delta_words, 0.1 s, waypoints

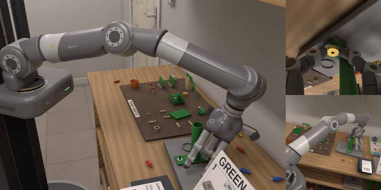R 219 611 790, -22 96 19, -56 3 -83, 22, tips 0 -25 175, 30 112 167, 0 20 177, -30 110 168. Camera 675, 0 46 89, 100 0 0

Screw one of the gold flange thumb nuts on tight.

R away 1 ccw 22 open 2t500500500i500502499m500501500r500502499
